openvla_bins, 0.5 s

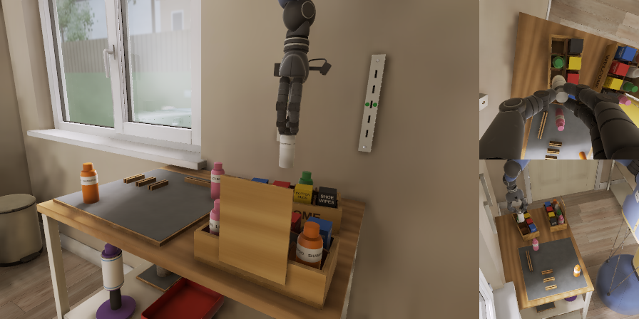R 128 -86 675, -5 98 17, -32 14 -94, 10, tips 0 -16 177, 15 16 178, -15 18 178. Base. Camera 300, 4 -97 -24

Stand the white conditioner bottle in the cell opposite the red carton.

128 152 134 130 127 130 0 128 128 128 128 128 128 128 128 128 128 128 128
